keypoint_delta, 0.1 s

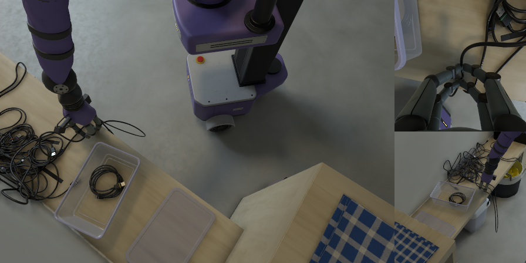R -355 762 282, -8 98 -19, -93 0 37, 0, tips 18 -3 147, 18 11 147, -18 4 148, -18 -7 148. Camera 787, 1 94 35, 100 -1 0

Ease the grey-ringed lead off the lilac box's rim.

R492503491507501505506502502t500513494i500480491m500480489r500520490
